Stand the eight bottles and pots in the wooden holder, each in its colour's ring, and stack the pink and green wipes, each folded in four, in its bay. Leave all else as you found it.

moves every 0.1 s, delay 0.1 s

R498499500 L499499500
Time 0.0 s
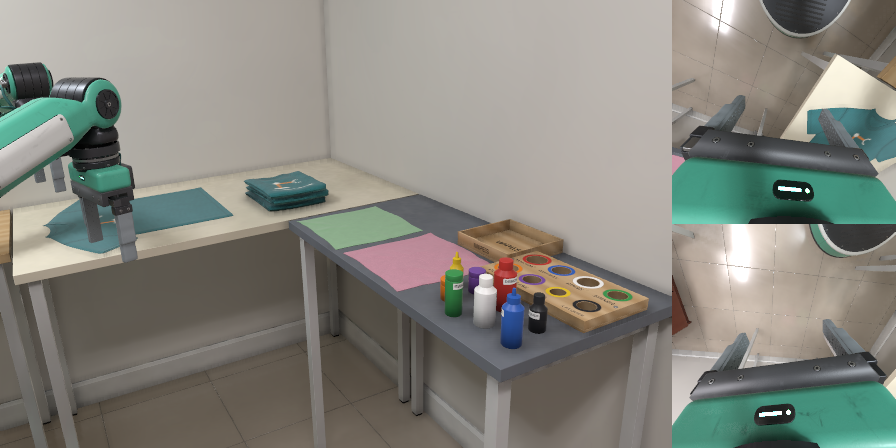C519 R410579462499600500432499573110e369551383 L343578559500600500432500573110e282538628

R499496500 L499497500
R499490500e501492501 L498490500e501492500
R499482500e501483500 L498482500e501483500
R498475500e501477501 L498475500e501477500
R498472500e503478502 L498473500e501476499
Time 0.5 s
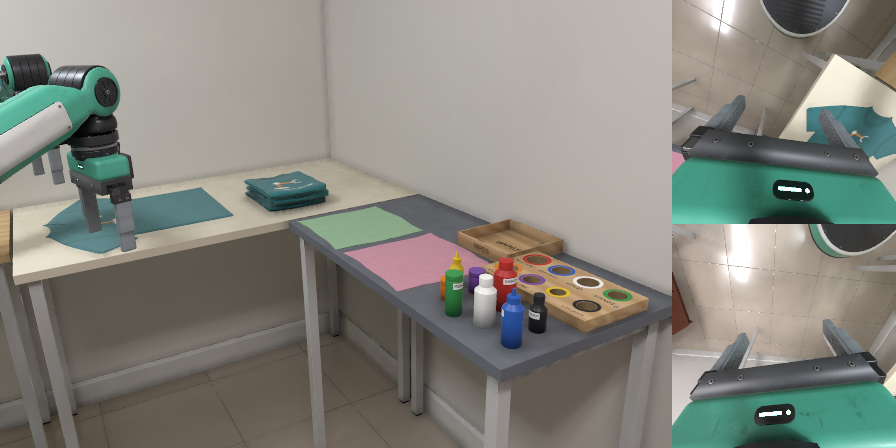C519 R410573462499600501432499573110e369547383 L343572559500600500432500573110e282534628

R498473500e502479502 L499473500e501477499
R498477500e501480501 L499477500e501479499
R499479500e501481501 L498480500e501481500
R499481500e501481500 L498482500e501482500
R498487500e500482499 L499487500e502485501
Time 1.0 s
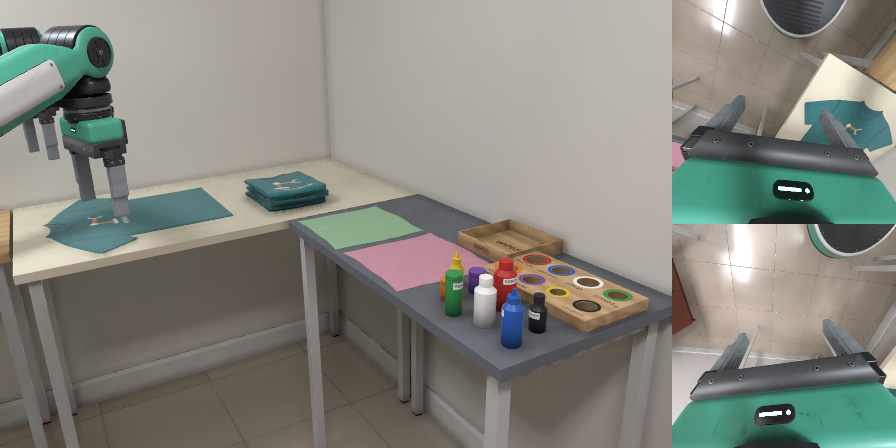C519 R410561462499600501432499573110e370536384 L343560559500600500432500573110e282522628

hold
hold
hold
hold
hold
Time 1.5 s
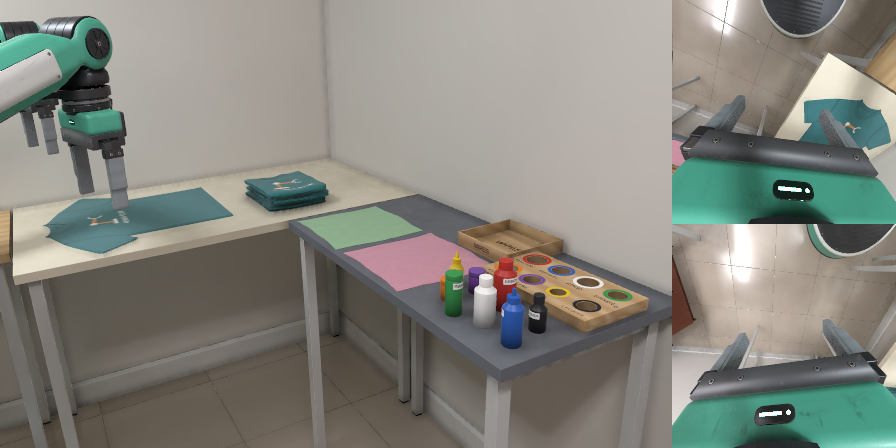C519 R410559462499600500432499573110e369531383 L343558559500600500432500573110e282518628

B501499500
L498499500 B505493500
B511483500
B518473500
B524465500
B529458500
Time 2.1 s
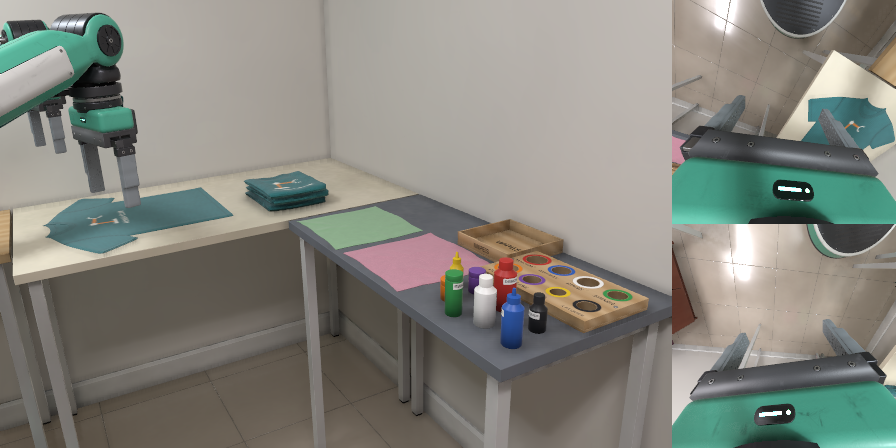C519 R417559461499600500432499573110e377531381 L350557557500600499432501573110e290518627

B532453500
B535448500
B537446500
B537445500
B536446500
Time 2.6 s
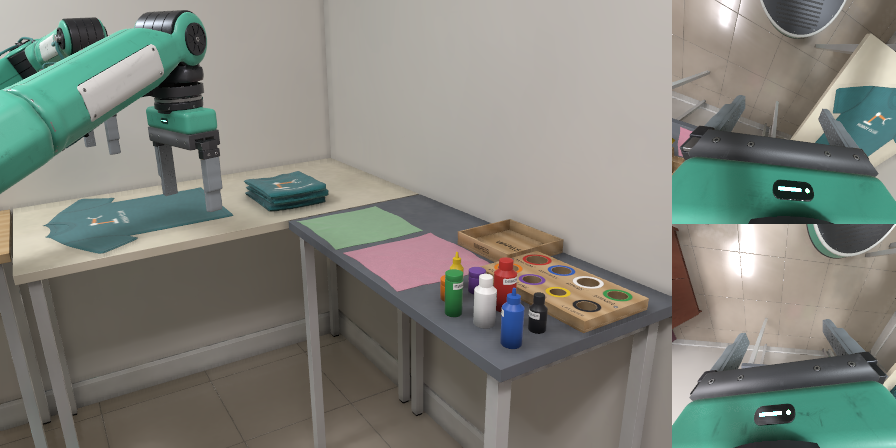C519 R448559454499600500432499573110e407531375 L381558550500600500432500573110e320518620

B534450500
B531456499
B526462499
B520470500
B514480500
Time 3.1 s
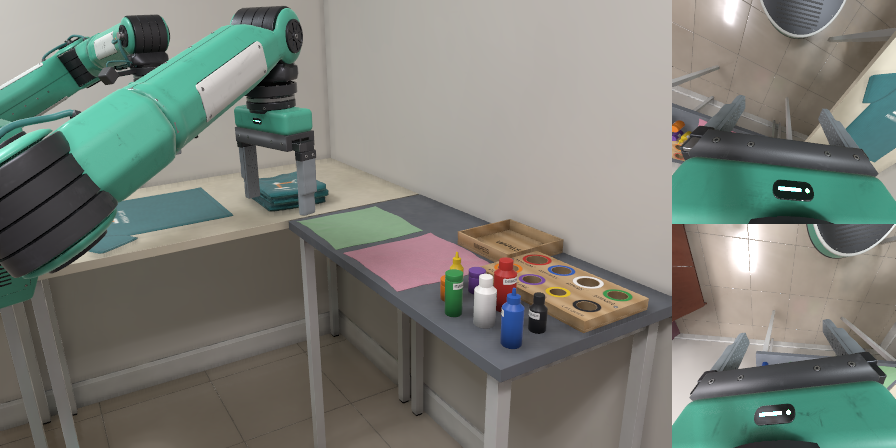C519 R478559447499600500432499573110e437531368 L411558544500600500432500573110e350518614

B507489500
B505496499
B510498495
B520497489
B530494484
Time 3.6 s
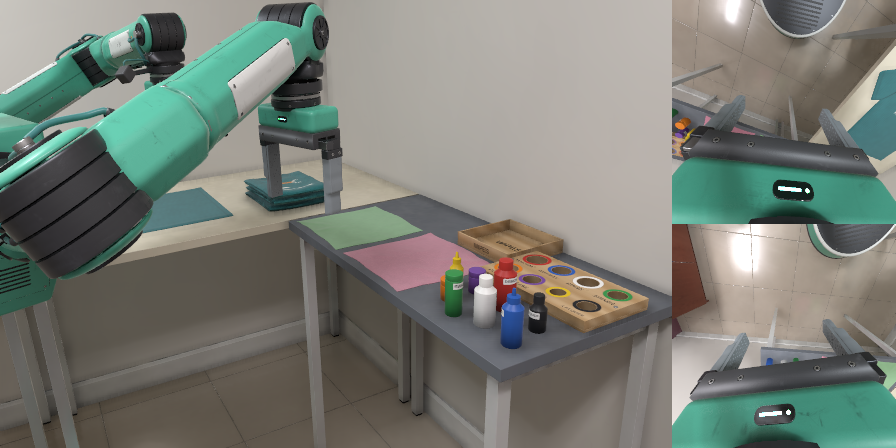C519 R485558445500600501432499573110e444531367 L418557542501600500432501574110e359518613

B539492480
B547490476
B553489472
B557487470
B560486468
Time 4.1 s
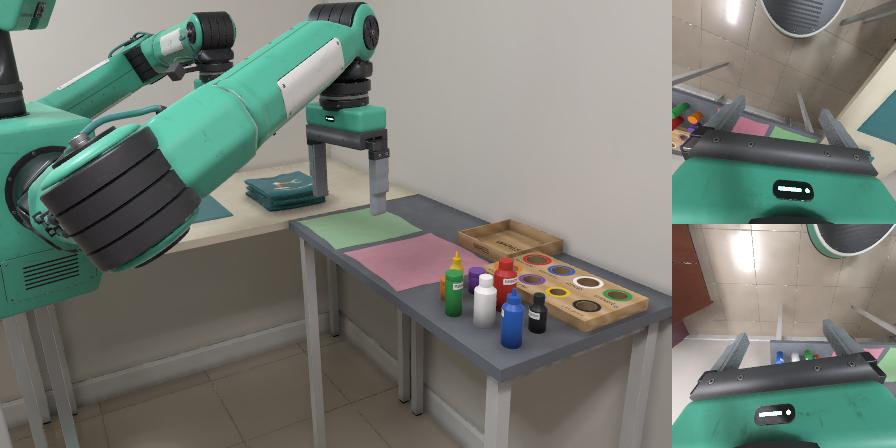C519 R502559445499600501438499579110e454531369 L443558547500600500438500579110e389518621

B560486468
B560487468
B558487470
B553488472
B546490475
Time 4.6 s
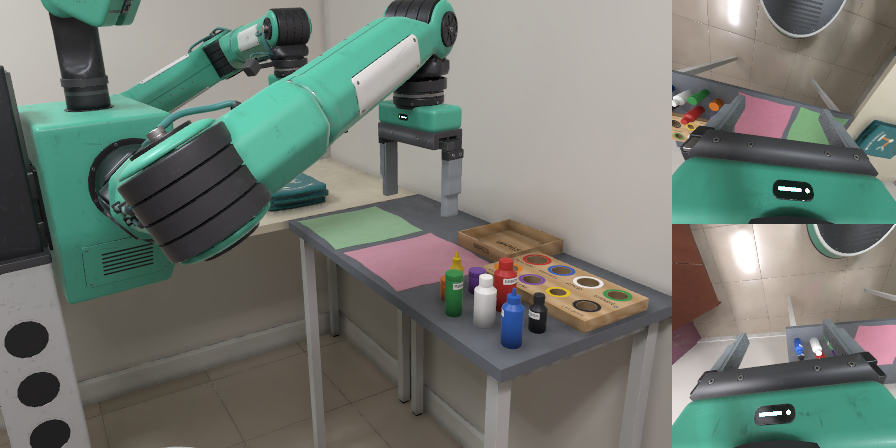C519 R525559441499600501448499585110e469531371 L479558549500600500448500586110e434518629

B539492479
B531494484
B522496489
B511498494
hold
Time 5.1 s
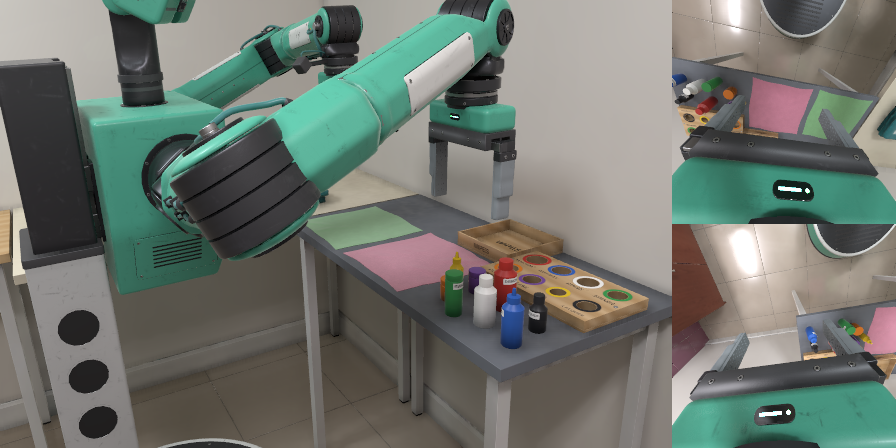C519 R539559437499600501454499589110e477531372 L501558548500600500454500589110e461518632

hold
hold
hold
R501500501 L501500501
hold
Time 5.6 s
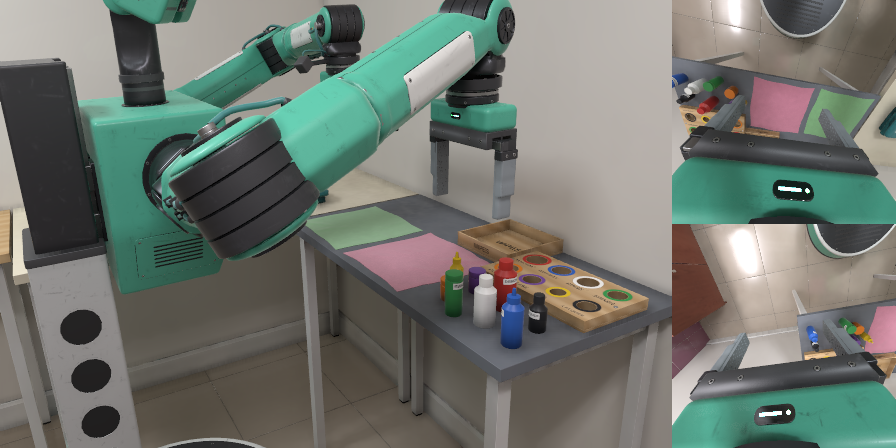C519 R539559437499600501454499589110e478531372 L501558548500600500455500589110e462518632

R498500500
R498503501501501500500e504508499
R500506503503502501500e507514499
R501509505504502502500e509518499
R502512507504502502500e511522499
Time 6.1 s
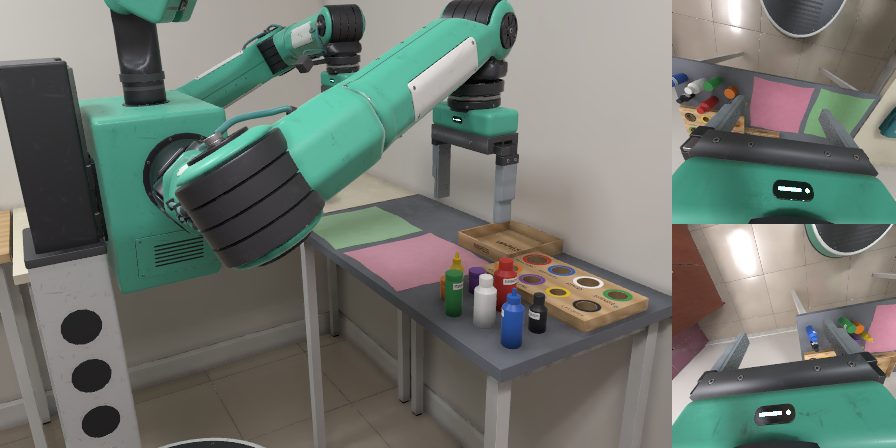C519 R540560437499600503455497589110e479534372 L501557548500600500455500589110e462518632

R502513510504503502500e514523501
R503514514505503502500e517525503
R504514518505502502500e521528505
R505514523504501503500e525528507
R505513527503501503500e528525511
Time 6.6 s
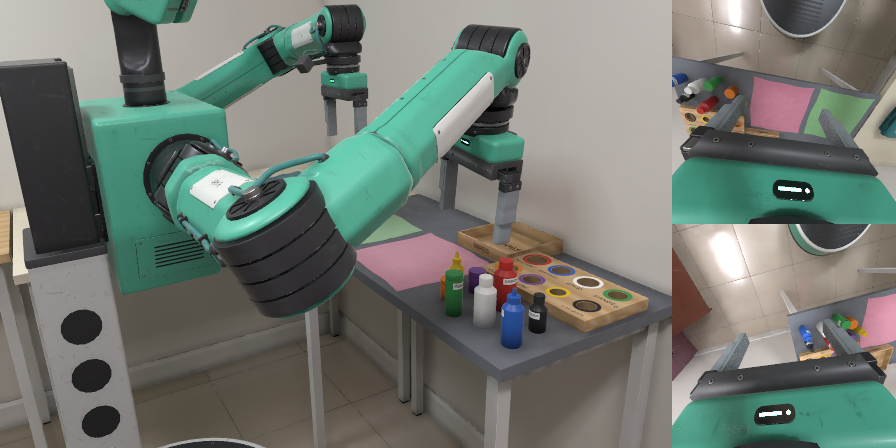C519 R542568443495599511460487591110e486546372 L501557548500600500455500589110e462518632

R505511530503500502500e530523515
R504508533502499502500e531520517 Le501501499
R503506536e534515521
R503502541500498500500e537509525 Le501501499
R502501540499497500500e535504526
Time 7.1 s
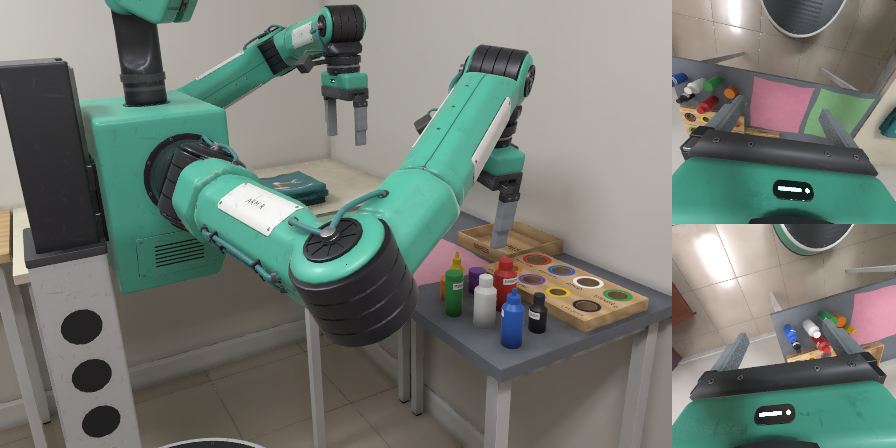C519 R545574459491598515461482590110e502557380 L501557548500600500455500589110e462518632

R501497536497498499500e531499525 Le501501499
R500495534496498498500e529494526 Le501500499
R498493532496498497500e526490525 Le501501499
R498493528496498496500e521489522
R498492525496499496500e518487520
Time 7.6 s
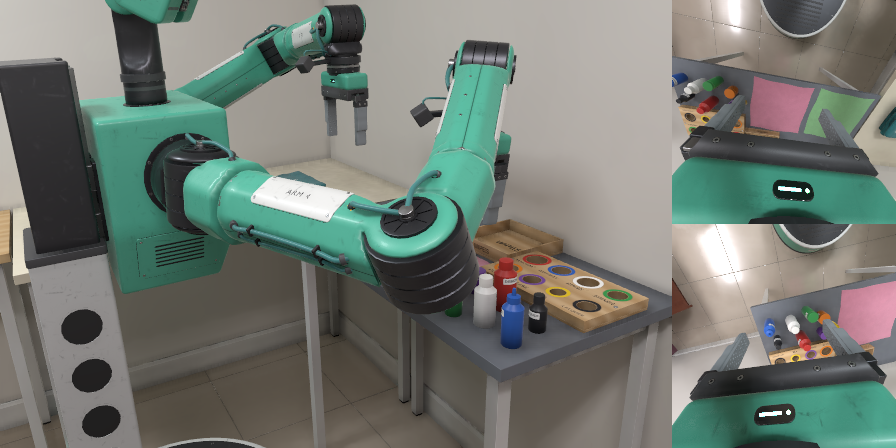C519 R546573479492599509456488589110e518555394 L501557548500600500455500589110e462518632

R498492521496499497500e516486520
R497493517497499497500e513489518
R497494513497500497500e509491512
R498495510498500497500e507493510
R498497506e504495507
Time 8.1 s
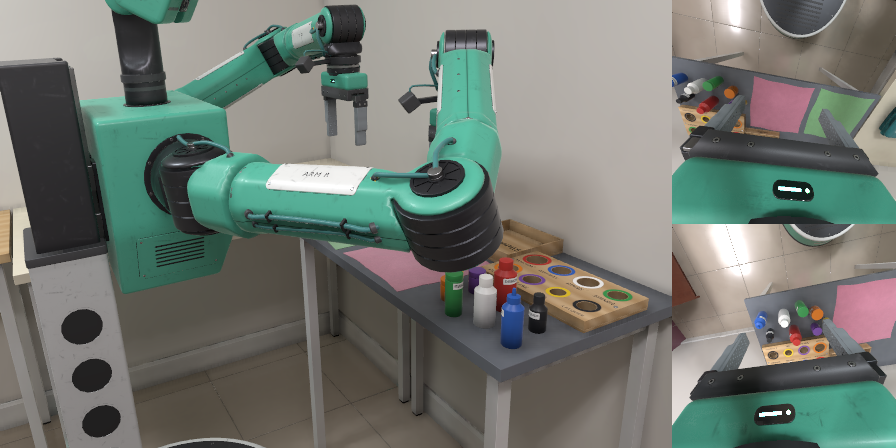C519 R545569489498600502454497589110e526549403 L501557548500600500455500589110e462518632

hold
R499499500500500500500
R499498500
hold
hold
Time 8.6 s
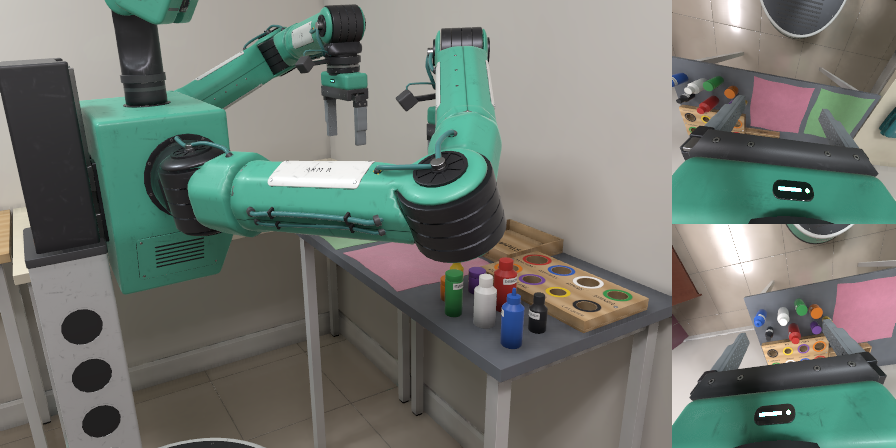C519 R545569490499600501454499589110e527547405 L501557548500600500455500589110e462518632

hold
hold
R497498501
hold
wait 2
R500499509500498500460e504493507
